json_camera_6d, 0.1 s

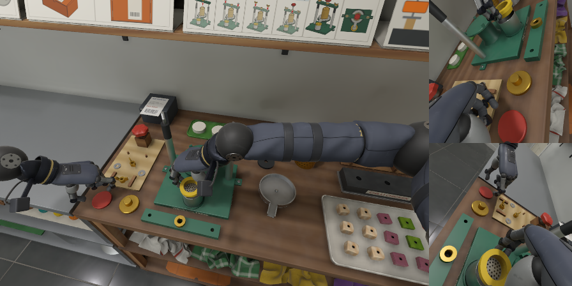R -64 112 550, 0 69 73, -93 -27 26, 51, tips 16 13 124, 24 79 126, 6 78 125, -10 43 56, -22 42 51. L -340 150 596, -1 69 73, -88 34 -33, 35, tips 15 -12 112, 15 -82 113, 6 -44 74, -10 -41 66, -21 -40 59. Base. Camera 572, 0 -69 -73
{"right": {"position": [-0.064, 0.112, 0.550], "rotation": [-0.376, 0.675, -0.635, -0.927, -0.273, 0.259], "gripper": 0.051, "thumb": [0.016, 0.013, 0.124], "index": [0.024, 0.079, 0.126], "middle": [0.006, 0.078, 0.125], "ring": [-0.010, 0.043, 0.056], "little": [-0.022, 0.042, 0.051]}, "left": {"position": [-0.340, 0.150, 0.596], "rotation": [0.470, 0.645, -0.602, -0.883, 0.338, -0.327], "gripper": 0.035, "thumb": [0.015, -0.012, 0.112], "index": [0.015, -0.082, 0.113], "middle": [0.006, -0.044, 0.074], "ring": [-0.010, -0.041, 0.066], "little": [-0.021, -0.040, 0.059]}, "base": [0.000, 0.000, 0.000]}

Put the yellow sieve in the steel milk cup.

{"right": {"position": [-0.063, 0.113, 0.553], "rotation": [-0.376, 0.672, -0.638, -0.927, -0.272, 0.259], "gripper": 0.036, "thumb": [0.017, 0.026, 0.123], "index": [0.023, 0.073, 0.125], "middle": [0.006, 0.071, 0.124], "ring": [-0.010, 0.043, 0.056], "little": [-0.021, 0.042, 0.051]}, "left": {"position": [-0.340, 0.150, 0.596], "rotation": [0.470, 0.645, -0.603, -0.883, 0.337, -0.327], "gripper": 0.035, "thumb": [0.015, -0.012, 0.112], "index": [0.015, -0.082, 0.113], "middle": [0.006, -0.044, 0.075], "ring": [-0.010, -0.041, 0.066], "little": [-0.021, -0.040, 0.059]}, "base": [0.000, 0.000, 0.000]}
